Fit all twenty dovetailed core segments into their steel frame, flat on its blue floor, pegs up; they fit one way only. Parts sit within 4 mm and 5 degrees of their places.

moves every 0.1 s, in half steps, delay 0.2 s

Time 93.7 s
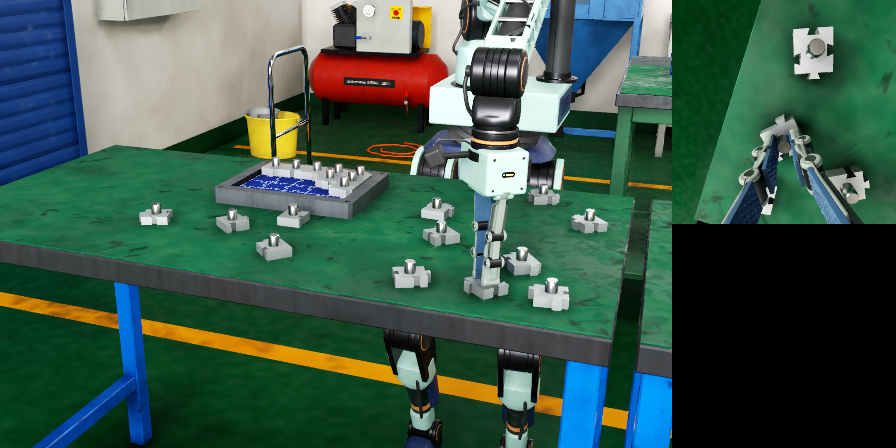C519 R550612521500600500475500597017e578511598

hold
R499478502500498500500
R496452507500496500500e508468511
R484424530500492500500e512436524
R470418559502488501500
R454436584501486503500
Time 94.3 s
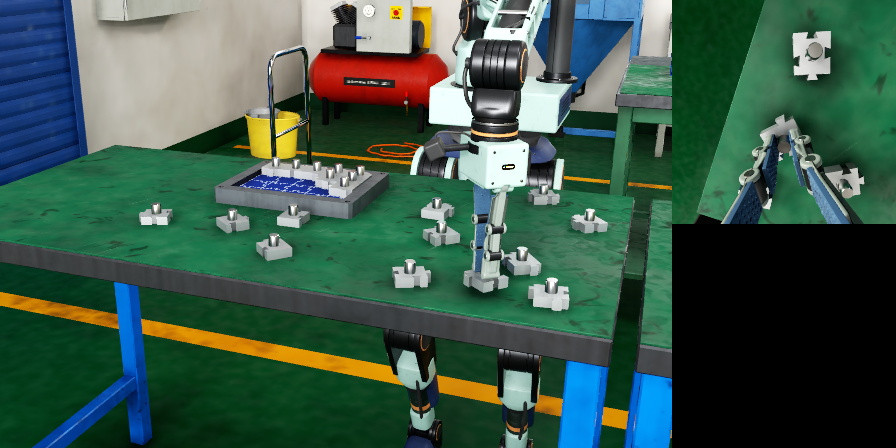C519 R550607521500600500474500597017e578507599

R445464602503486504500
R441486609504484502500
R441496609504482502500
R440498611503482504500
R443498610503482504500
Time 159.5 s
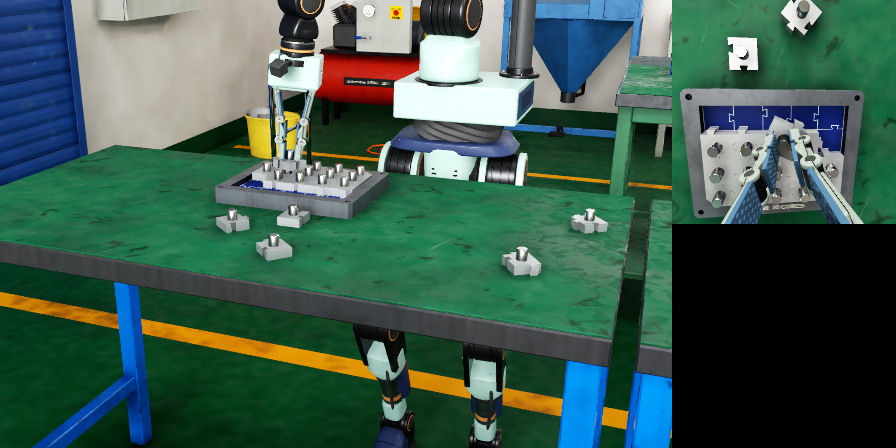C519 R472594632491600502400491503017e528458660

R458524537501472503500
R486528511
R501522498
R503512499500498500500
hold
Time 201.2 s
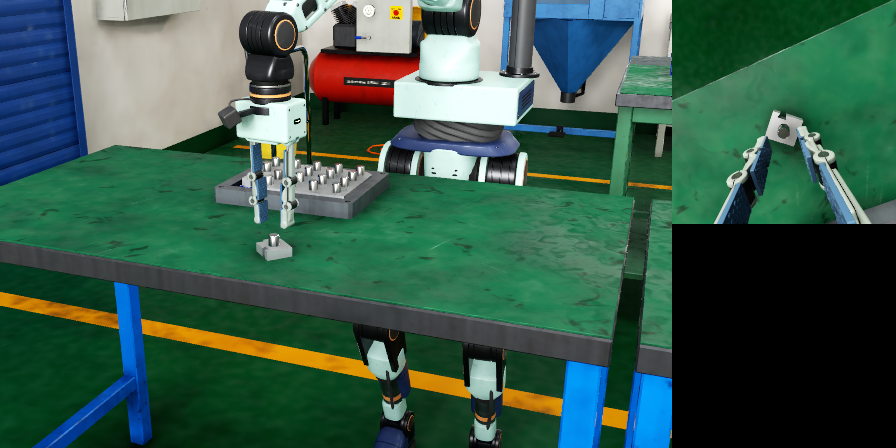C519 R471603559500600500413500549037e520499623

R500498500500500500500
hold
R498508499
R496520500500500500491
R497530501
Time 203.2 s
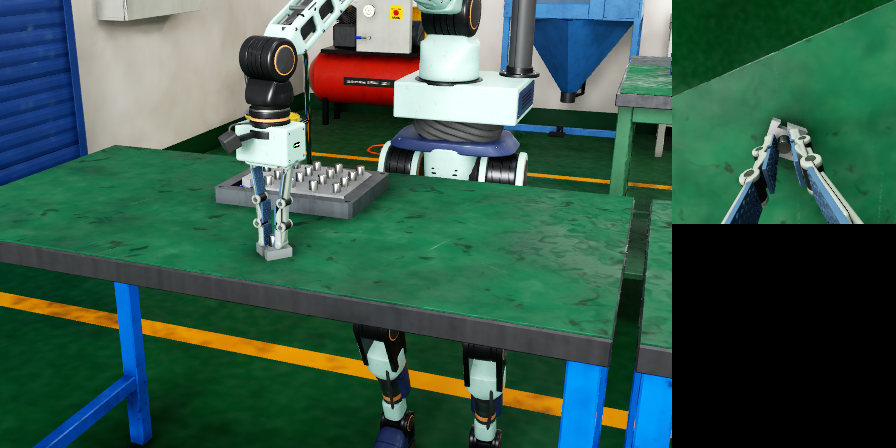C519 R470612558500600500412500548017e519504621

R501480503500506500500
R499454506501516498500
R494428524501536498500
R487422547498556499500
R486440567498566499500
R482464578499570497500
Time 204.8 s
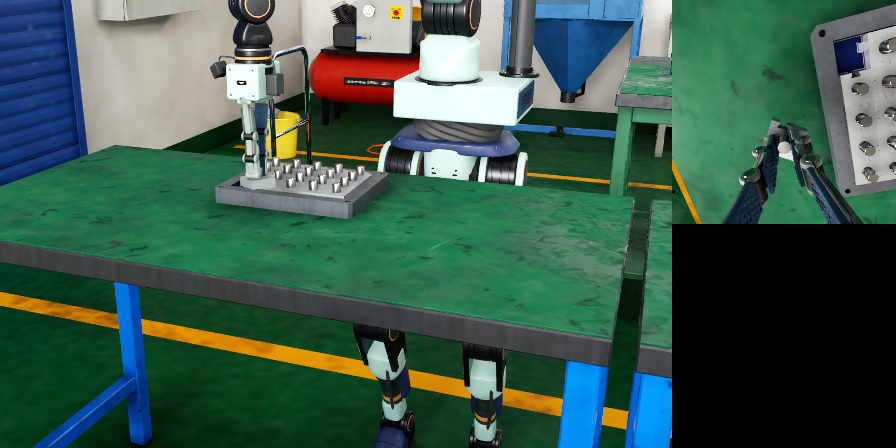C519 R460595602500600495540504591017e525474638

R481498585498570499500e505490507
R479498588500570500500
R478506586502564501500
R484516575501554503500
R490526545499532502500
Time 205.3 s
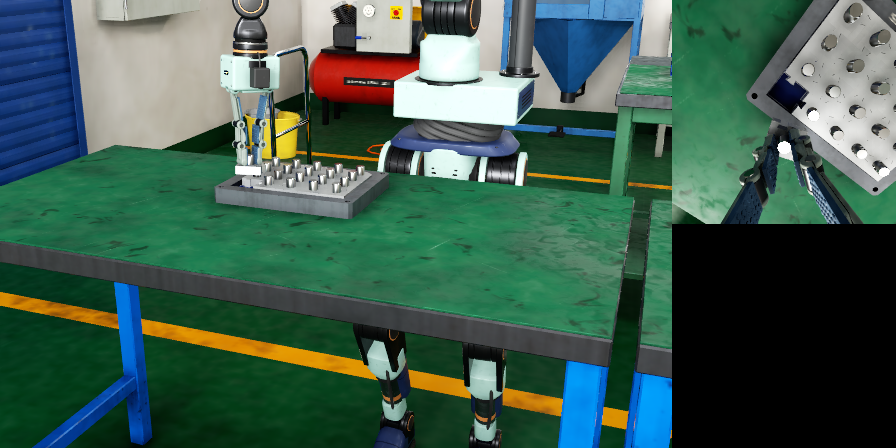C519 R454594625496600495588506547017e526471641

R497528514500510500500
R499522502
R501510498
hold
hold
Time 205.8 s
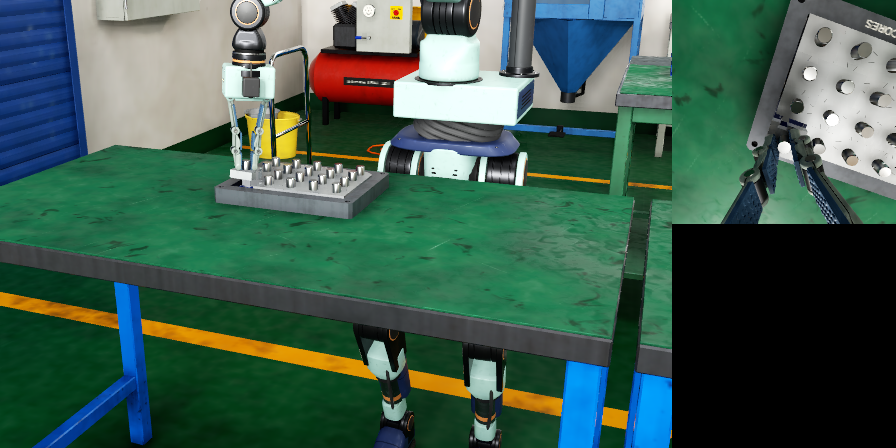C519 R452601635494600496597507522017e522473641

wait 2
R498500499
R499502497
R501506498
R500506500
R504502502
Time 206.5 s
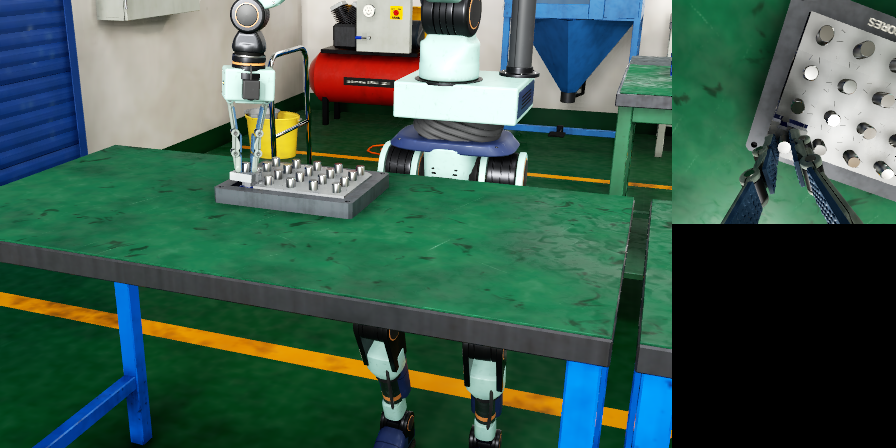C519 R452602635494600496597507522017e522473641

R507500504
R505504503502502496500
R501508498505502491500
R501512498505500491500
R501516498503500495500
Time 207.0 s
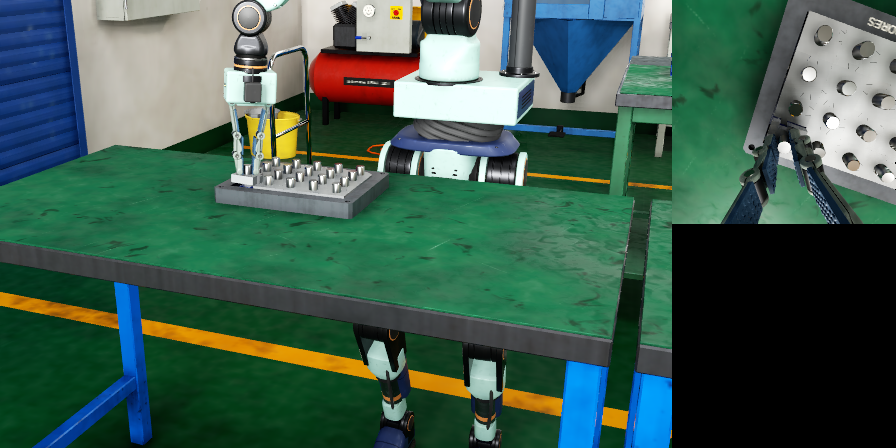C519 R452603635494600496597507522017e522474640

R500498500500500500500
R501498498503500499500
hold
hold
hold
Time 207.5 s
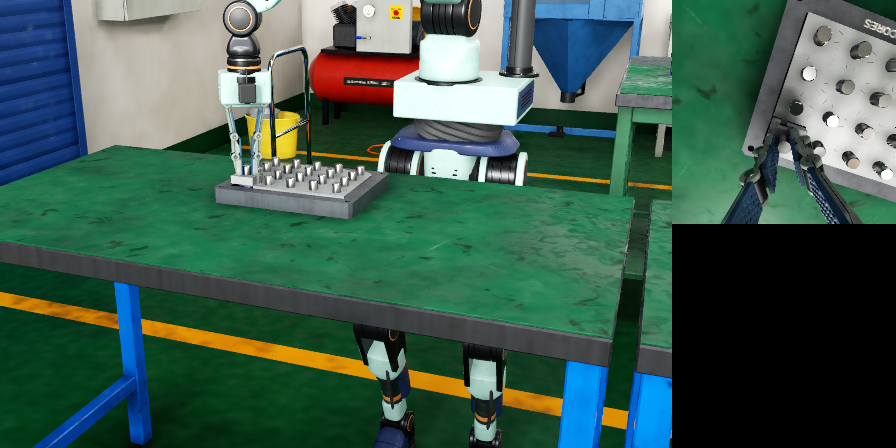C519 R452603635499600499598501522017e520476639

hold
hold
R501496498499500497500
R501492498498500499500
R499490502496500507500
R500488504494500512500
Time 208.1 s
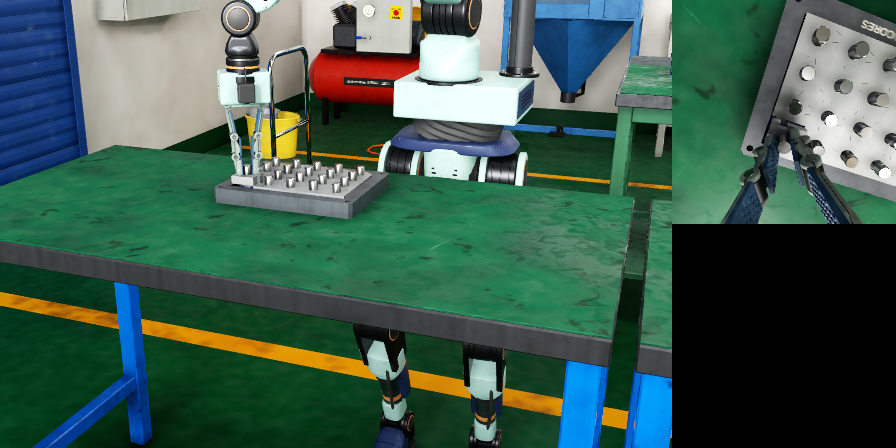C519 R452603635500600499598500522017e520477639

hold
hold
hold
hold
R499498502499500502500
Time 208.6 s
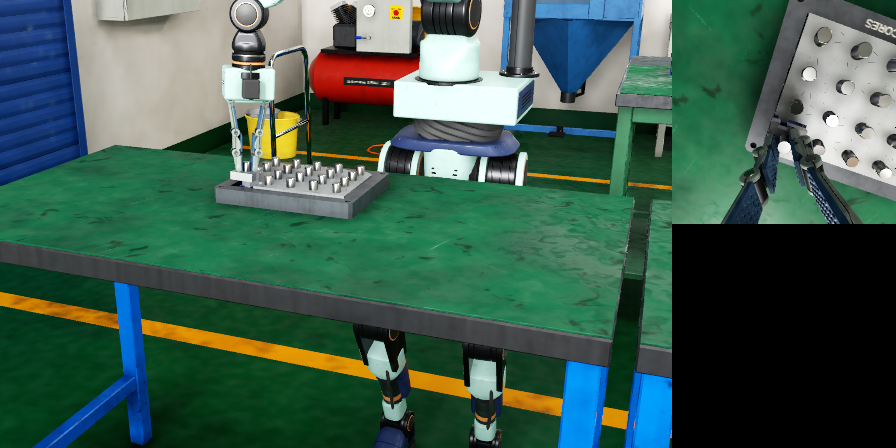C519 R452601635495600497597506522017e522473641

R499500502
R500504500497500501500
R500506500
R499506502499500502500
R504504502
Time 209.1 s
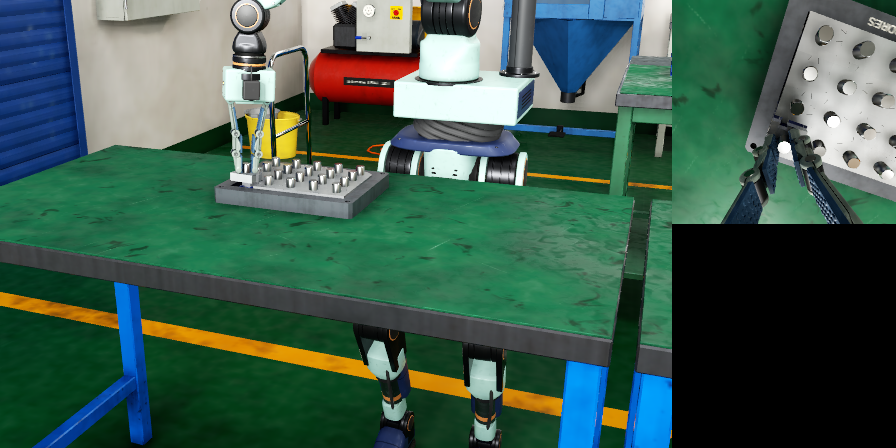C519 R452602635494600495597507522017e521473641

R507502504
R506506501502500496500
R500508500505500491500
R498510499506500489500
R500510500504500493500
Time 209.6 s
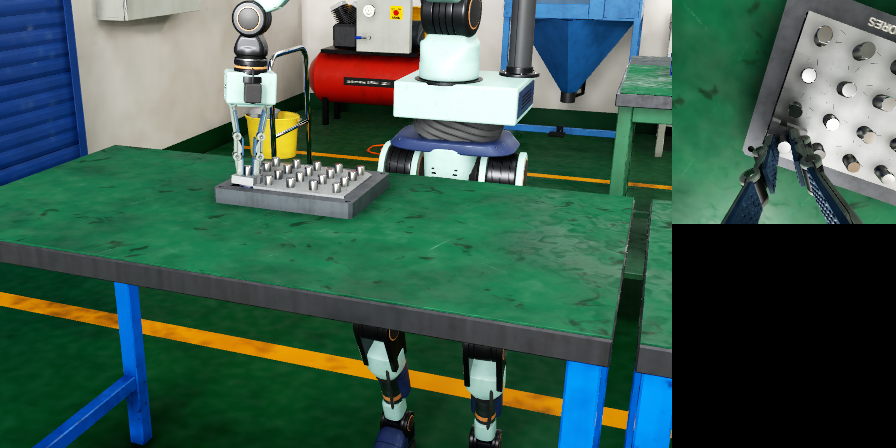C519 R452604636495600496597506522017e521473641

R500508500
R502508501501500498500
R502508501
R502506501
R502504501
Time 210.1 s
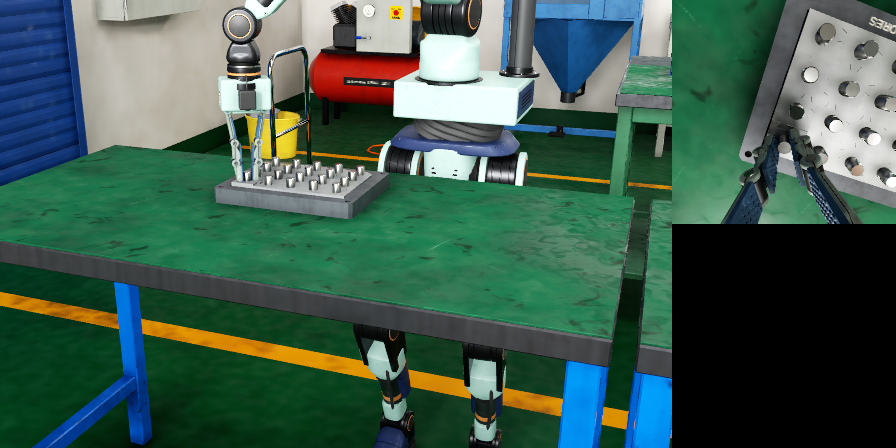C519 R452606636500600499598501522017e518478639

hold
hold
R500498500
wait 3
R500500500500500500511
hold
hold
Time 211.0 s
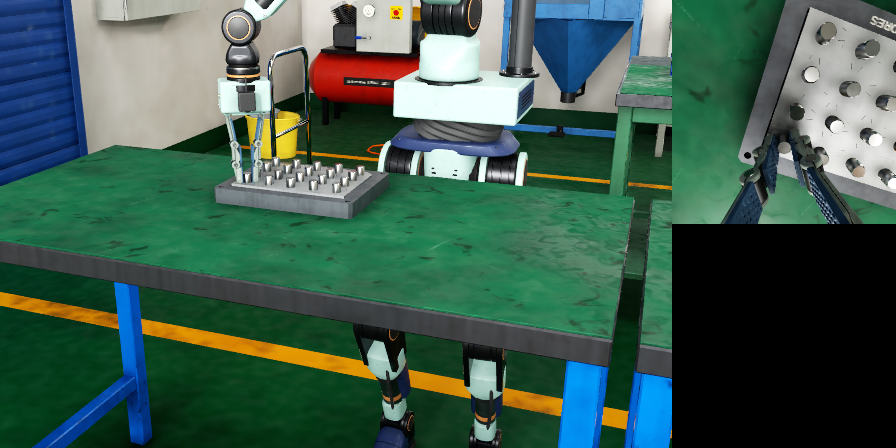C519 R452607636500600499598500522017e518478638

hold
R500496500
R502480501
R502454501500500500540
R502422501500500500540
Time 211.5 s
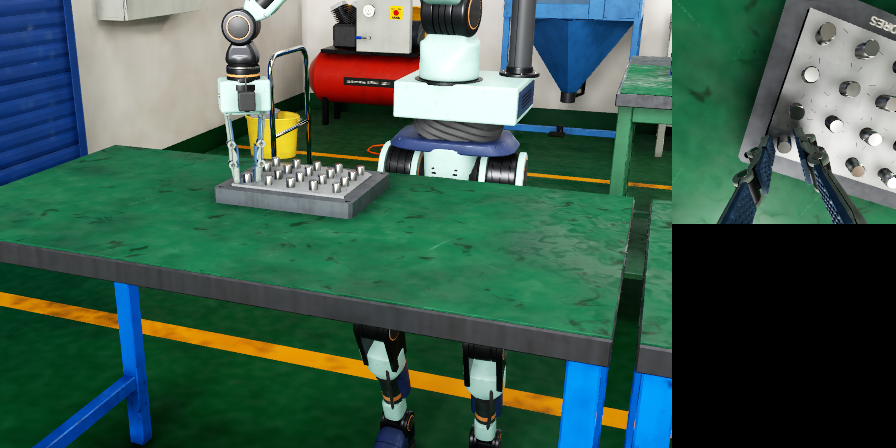C519 R452607635500600499598500522028e518478638

R504400502500500500538
R513392509
R527400518
R548432529
R561464539
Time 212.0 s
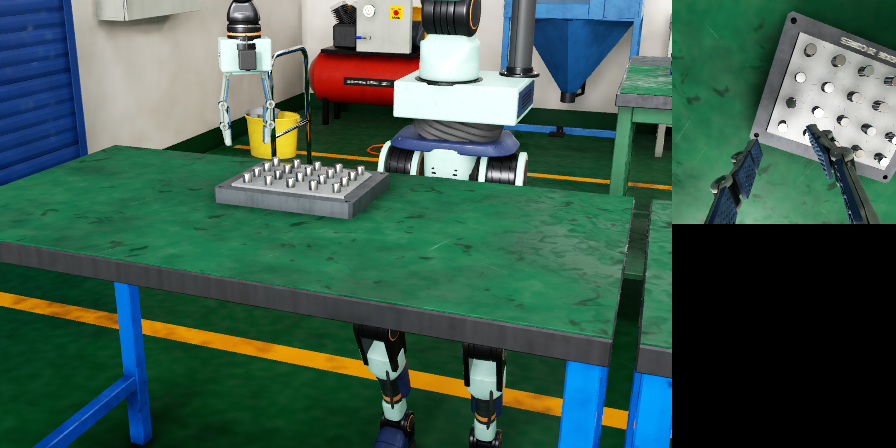C519 R453585636499600499598501522069e527467645

R555488533
R538498522
R517502511
hold
R500500500
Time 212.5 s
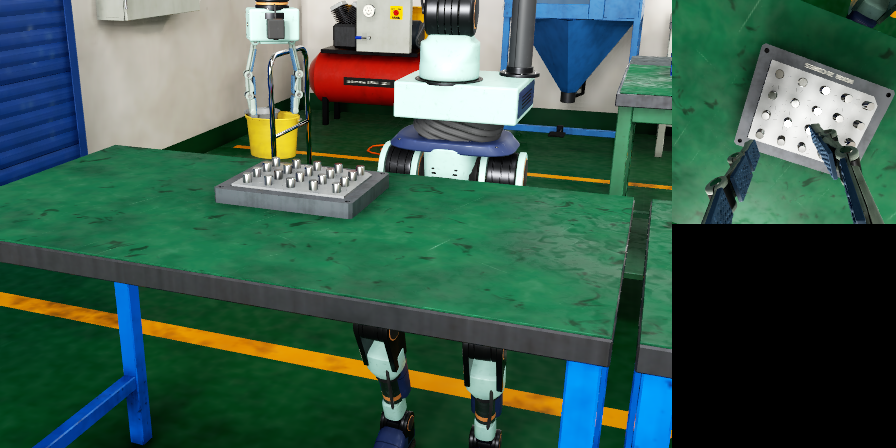C519 R466575644499600498598501522069e539456656

hold
hold
hold
hold
hold
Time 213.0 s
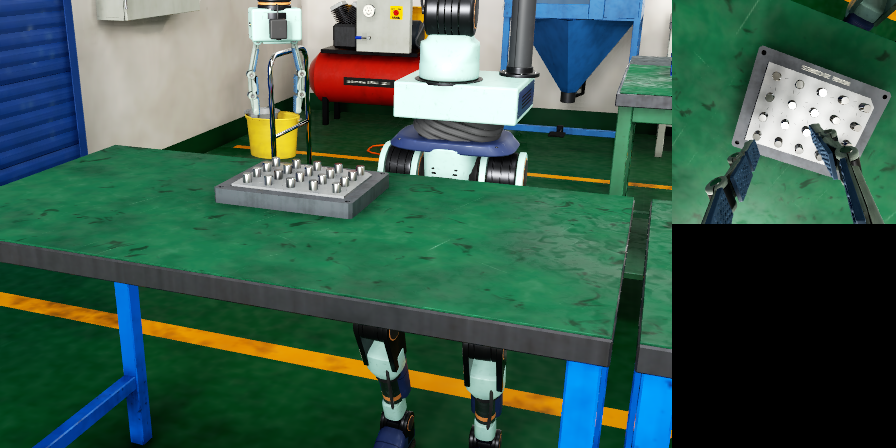C519 R467575645500600499598500522069e539456656

hold
hold
hold
hold
hold
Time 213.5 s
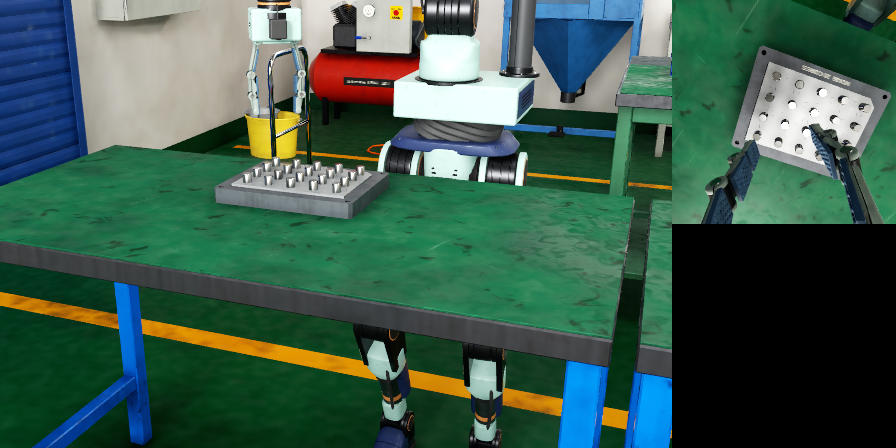C519 R467575645500600499598500522069e539456656

done
